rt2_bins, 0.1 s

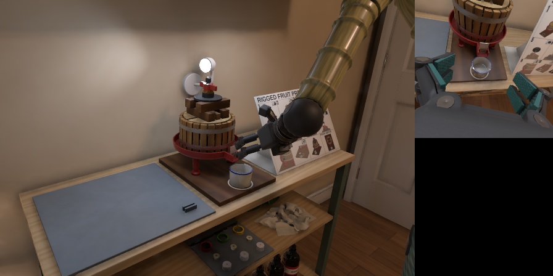R 600 -184 921, 66 -39 -65, -51 -86 -1, 111. Camera 227 542 1274, 56 -74 -37, -79 -62 3

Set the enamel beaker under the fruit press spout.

0 124 131 133 128 128 128 3
